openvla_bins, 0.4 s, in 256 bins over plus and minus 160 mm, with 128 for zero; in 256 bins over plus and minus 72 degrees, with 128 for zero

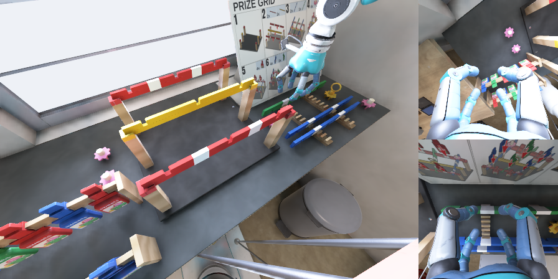R 264 -155 479, -1 60 80, 97 20 -13, 52, tips 0 -32 123, 32 0 123, 0 33 123, -32 0 123. L -373 -38 152, 0 59 81, 69 -58 43, 49, tips 0 31 123, 31 0 123, 0 -31 123, -31 0 123. Base. Head -20 54. Camera 1117, 0 -59 -81

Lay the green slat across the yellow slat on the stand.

126 133 136 128 128 128 83 128 132 128 122 128 128 128 124 128 132 128 128 128 128 128 128 128 128 98 128 128 128 128 128 128 128 128 128 128 128 128 128 128 128 128 128
